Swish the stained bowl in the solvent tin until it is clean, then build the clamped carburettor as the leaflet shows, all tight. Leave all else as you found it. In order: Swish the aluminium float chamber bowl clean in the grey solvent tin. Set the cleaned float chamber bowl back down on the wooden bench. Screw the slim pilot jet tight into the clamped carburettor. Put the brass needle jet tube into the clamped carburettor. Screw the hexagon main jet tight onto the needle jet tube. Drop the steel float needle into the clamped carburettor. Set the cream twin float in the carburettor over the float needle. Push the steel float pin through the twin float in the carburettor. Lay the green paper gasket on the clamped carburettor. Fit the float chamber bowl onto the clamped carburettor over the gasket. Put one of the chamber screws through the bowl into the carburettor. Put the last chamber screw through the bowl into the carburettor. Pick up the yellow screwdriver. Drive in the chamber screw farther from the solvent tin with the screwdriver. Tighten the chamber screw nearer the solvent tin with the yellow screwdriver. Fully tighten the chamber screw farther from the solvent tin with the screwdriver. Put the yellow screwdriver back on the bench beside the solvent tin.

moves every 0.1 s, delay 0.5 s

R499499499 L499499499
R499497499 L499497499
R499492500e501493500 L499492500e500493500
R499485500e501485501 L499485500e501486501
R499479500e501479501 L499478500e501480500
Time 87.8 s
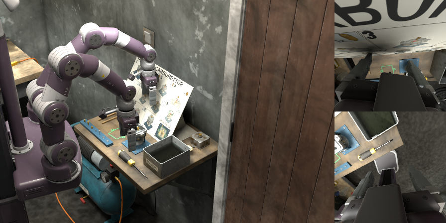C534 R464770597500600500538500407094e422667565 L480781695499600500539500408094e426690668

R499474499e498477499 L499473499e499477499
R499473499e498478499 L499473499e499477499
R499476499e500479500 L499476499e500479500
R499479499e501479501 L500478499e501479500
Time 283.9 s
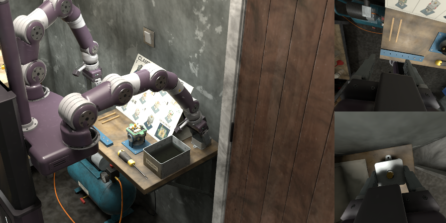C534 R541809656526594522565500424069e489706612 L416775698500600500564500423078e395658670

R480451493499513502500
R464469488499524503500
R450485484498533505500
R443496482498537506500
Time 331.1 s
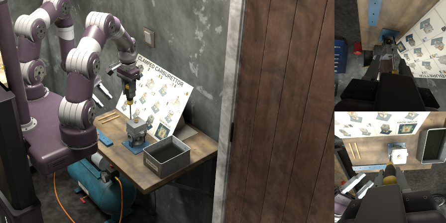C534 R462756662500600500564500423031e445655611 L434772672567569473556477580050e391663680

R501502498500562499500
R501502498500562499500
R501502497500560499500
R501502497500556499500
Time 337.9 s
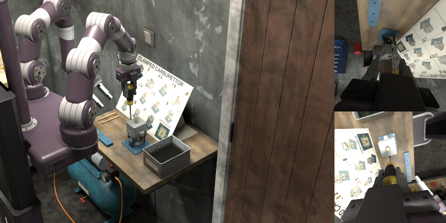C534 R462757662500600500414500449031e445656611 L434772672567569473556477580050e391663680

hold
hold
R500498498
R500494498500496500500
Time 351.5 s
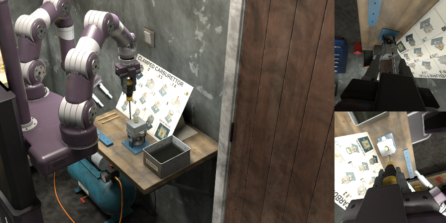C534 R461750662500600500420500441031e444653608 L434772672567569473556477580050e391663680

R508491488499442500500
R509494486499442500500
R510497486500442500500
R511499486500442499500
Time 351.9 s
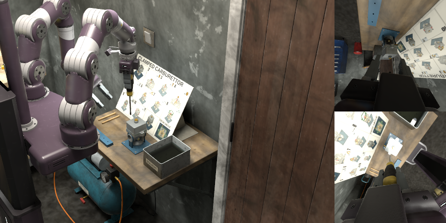C534 R462744661500600500491500400031e443650605 L434772672567569473556478580050e391663680

R511499485500443499500
R511499485500442499500
R510500486500442499500
R509503486499442499500
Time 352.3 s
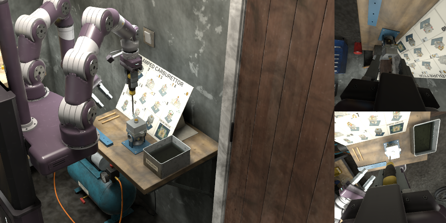C534 R466741657500600500568500427031e444647602 L434772672567569473556478580050e391663680

R509505487499442500500
R508508490500442500500
R507510492500442499500
R504512494500442499500
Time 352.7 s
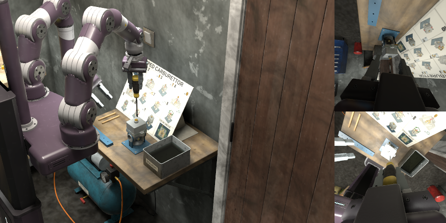C534 R470741651500600501600500502031e445646598 L434772672567569473556478580050e391663680

R501514496500442500500
R500515498500442500500
R500514499501442499500
R500513500501443499500
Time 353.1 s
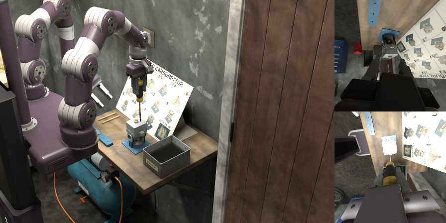C534 R474744647500600500565500576031e447646597 L434772672567569473556478580050e391663680

R500512499500446500500
R500508499500465500500
hold
hold
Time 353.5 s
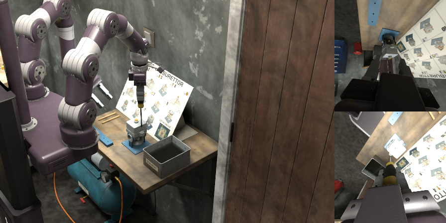C534 R475750646500600500486500599031e449648599 L434772672567569473556477580050e391663680

hold
R498500499500506500500
R498502499500511500500
R499503499500514500500
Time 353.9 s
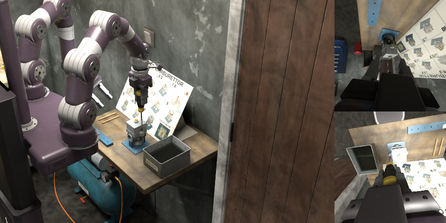C534 R475755646500600500431500573031e450650601 L434772672567569473556478580050e391663680

R500504499500516500500
R500503499500522500500
R499503498500529500500
R499503498500533500500
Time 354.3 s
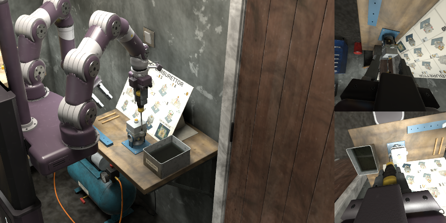C534 R475755646500600500435500576031e450650601 L434772672567569473556477580050e391663680

R500503498500533501500
R500503498500533501500
R499503498500534501500
R499503498500534500500
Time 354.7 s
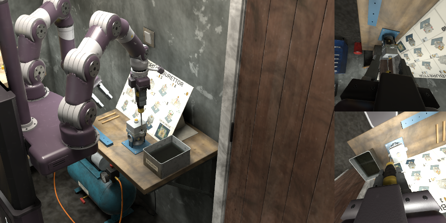C534 R475756646500600500459500591031e450651601 L434772672567569473556477580050e391663680

R499503498500534500500
R499503498500534501500
R499503498500533501500
R499503498500533501500
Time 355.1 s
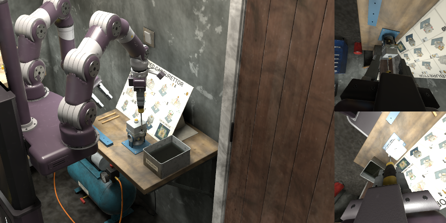C534 R475756646500600500506500600031e451651601 L434772672567569473556477580050e391663680

R499503498500536501500
R499503498500545501500
R499503498500555501500
R499503498500560501500
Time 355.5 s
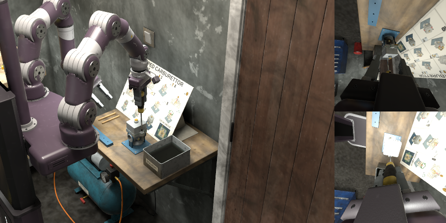C534 R475756646500600500552500585031e450651601 L434772672567569473556477580050e391663680

R499503499500562501500
R499503499500562501500
R499503499500562501500
R499503498500561501500
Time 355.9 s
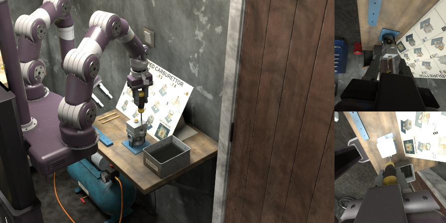C534 R475756646500600500591500542031e450651601 L434772672567569473556477580050e391663680

R499503498500561501500
R499503498500561500500
R499503499500561500500
R499503499500561501500
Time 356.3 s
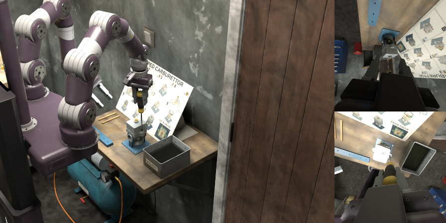C534 R475756646500600500590500456031e450651602 L434772672567569473556477580050e391663680

R500503498501561501500
R500503498501561501500
R500503498501562500500
R499503499500562500500
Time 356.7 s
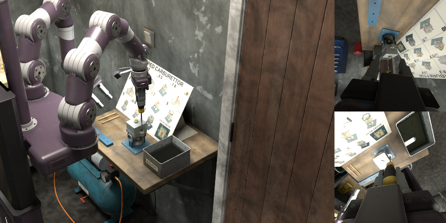C534 R474756646501600500522499403031e450651602 L434772672567569473556477580050e391663680

R500504499500562500500
R500504498500561501500
R500503498501558501500
R499503498501540500500
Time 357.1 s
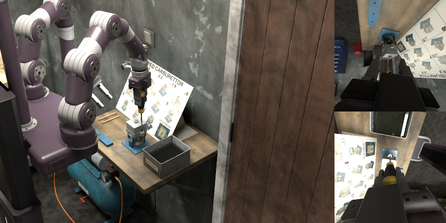C534 R475756646500600500439500421031e451651602 L434772672567569473556477580050e391663680

R499503498500520500500
R499502498500507500500
hold
hold
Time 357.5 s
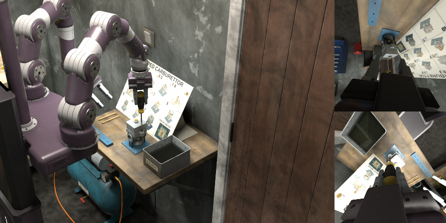C534 R475756647500600500400500498031e451651602 L434772672567569473556477580050e391663680

R500498498
R499493498500496500500
R499493498500476500500
R499496499500454500500
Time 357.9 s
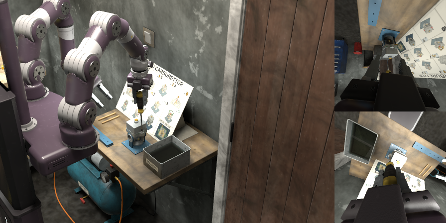C534 R475756646500600500403500525031e451651602 L434772672567569473556477580050e391663680

R499498499500442500500
R499499499500440500500
R499499499500440500500
R499499498500440500500
